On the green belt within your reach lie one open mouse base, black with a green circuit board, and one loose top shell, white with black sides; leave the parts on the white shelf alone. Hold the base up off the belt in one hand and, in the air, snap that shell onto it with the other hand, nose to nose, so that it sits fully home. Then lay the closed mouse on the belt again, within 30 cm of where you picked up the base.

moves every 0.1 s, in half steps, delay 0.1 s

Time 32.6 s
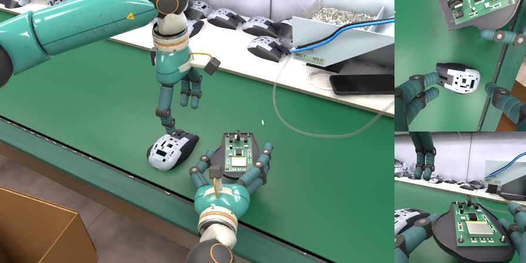C540 R503639393514505599598484486085t500465646i512573647m488560647e529651271 L482626411501600502459503409071t500545646i512458647m488457647e410581391

L492514510500506500500t500524500i500474500m500474500
L492516511500508500500t500523500i500476500m500477500
L490520515500506500500m500485499
L487522516500508500500i500493499m500493499
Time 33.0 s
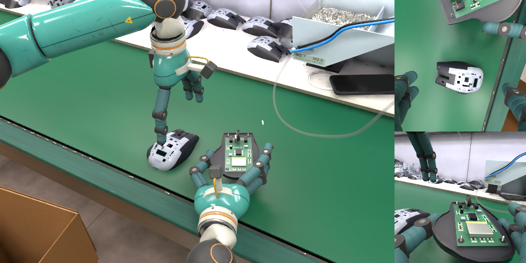C540 R503639393514505599598484486085t500465646i512573647m488560647e529651271 L480630414501600502455502411126t500573646i512427647m488428647e409582392

L487522516500508500500
L490520515500508500500
L491520513500506500500
L492518511500506500500
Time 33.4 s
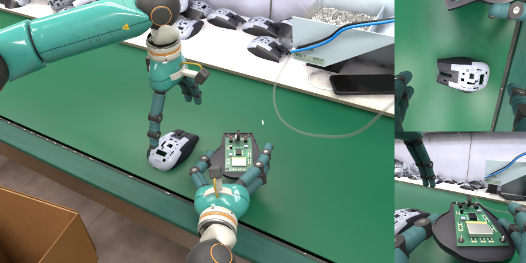C540 R503639393514505599598484486085t500465646i512573647m488560647e529651271 L478634417501600502450502414126t500575646i512426646m488426647e407585393

L492514511500506500500
L492512510500504500500
L493512508498504499500
L494510506498504499500
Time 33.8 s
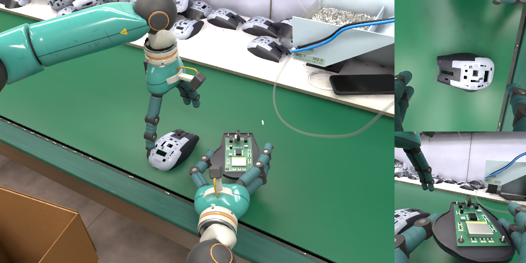C540 R503639393514505599598484486085t500465646i512573647m488560647e529651271 L476637419501600501447502416126t500575646i512426646m488426647e405586393

L497506505
L499502502
hold
hold
L497512496502502501500
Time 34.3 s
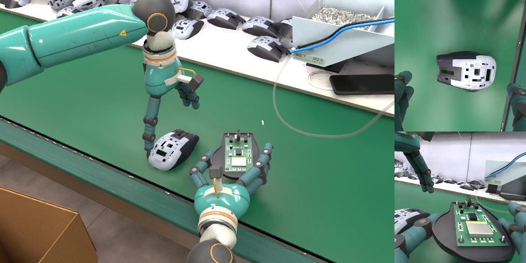C540 R503639394514505599598484486085t500465646i512573647m488560647e529651271 L476638419502600501446502416126t500575646i512426646m488426647e405586393

L498526492502504501500
L497538489500504500500
L497542489498504499500
L498540492500504500500
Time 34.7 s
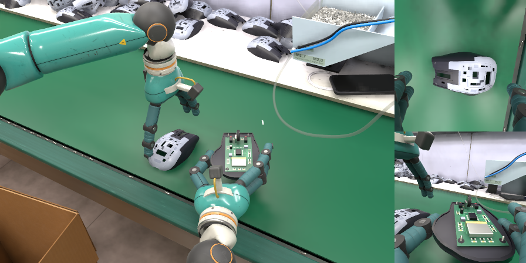C540 R503639393514505599598484486085t500465646i512573647m488560647e529651271 L475644418501600501444502417126t500575646i512426646m488426647e403590394

L498534495
L501528498
L500520500
L500512500
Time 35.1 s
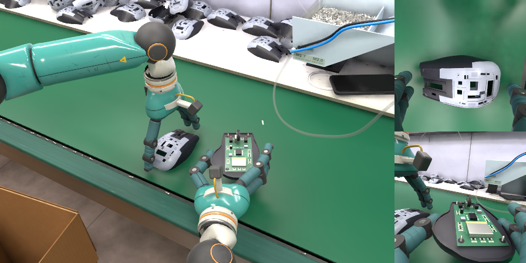C540 R503639393514505599598484486085t500465646i512573647m488560647e529651271 L475650417501600502442502418126t500575646i512426646m488426647e403593393

hold
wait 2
Lt500495500i500505500m500505500
hold
Li500505500m500505500
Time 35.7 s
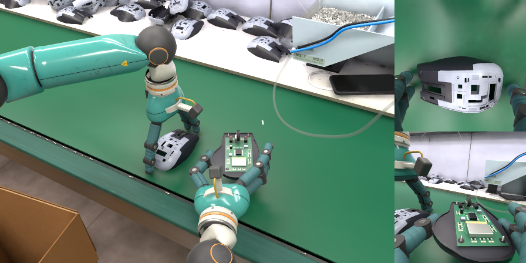C540 R503639393514505599598484486085t500465646i512573647m488560647e529651271 L475651417501600501442502418124t500572646i512430647m488430647e403593393

Lt500496500i500505500m500504500
Lt500496500i500505500m500504500
Li500505500m500504500
Lt500497500i500504500m500504500
Li500499500m500504500
Lt500501500i500499500m500504500
Lt500497501i500503501m500501500
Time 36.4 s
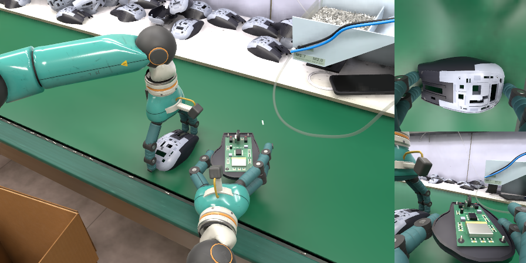C540 R503639394514505599598484486085t500465646i512573647m488560647e529651271 L475652417501600501442502418115t500568645i512435647m488438647e403593393

Lt500491502i500508501m500505501
Lt500485503i500512502m500508502
Lt500485503m500510502
Lt500484502i500512501m500511501
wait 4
L500500500
L500498500
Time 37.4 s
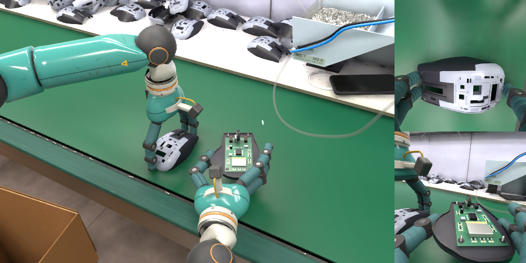C540 R503639393514505599598484486085t500465646i512573647m488560647e529651271 L475651417501600501442502418110t500566646i512438647m488439647e403593393

L500496500
L500494500
L500496500
L500494500
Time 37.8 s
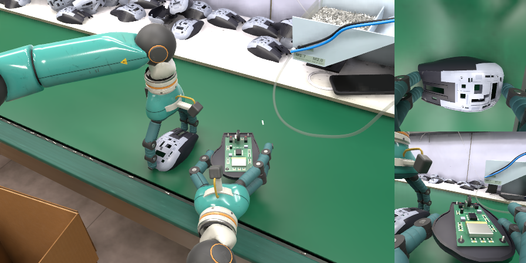C540 R503639393514505599598484486085t500465646i512573647m488560647e529651271 L475650417501600501442502418108t500564646i512439647m488440647e403593393

R499500502500502500500 L500488500
L500474500
R500500500 L500460500
R503500499503500499500 L505444496500498500500
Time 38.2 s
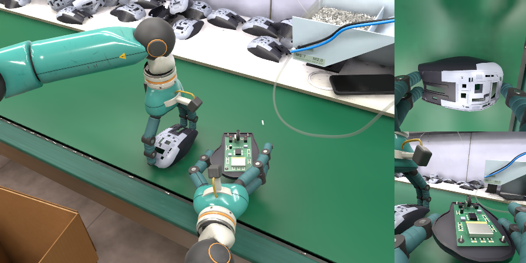C540 R503639394515505599598484486085t500465646i512573647m488560647e529652271 L475645417501600502443502418107t500564646i512439647m488440647e403590394

L511434488500494500500
R500500500 L521426478500486500500
L530428466500478500500
L536434458501474503500
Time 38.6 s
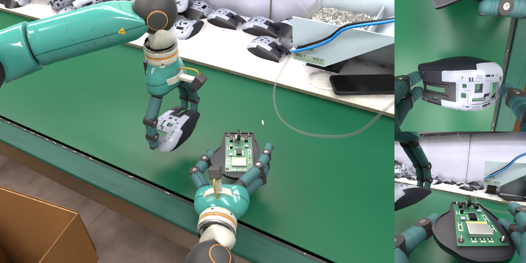C540 R503639394515504599598484485085t500465646i512573647m488560647e528652271 L479630412501600502451502413107t500564646i512440647m488440647e407583393

L540442456501472503500
L545460452501470503500t500484501i500514501m500513501
L543480451502468501500
L540496456502470501500
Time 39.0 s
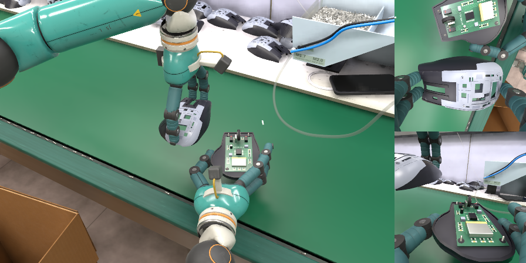C540 R503639394515504599598484485085t500465646i512573647m488560647e528652271 L488621402499600503471503404106t500564646i512441646m488441647e416578389

R500500500500502500500 L534504464500476500500
L528504470500480500500
L522504476500484500500
L512502486
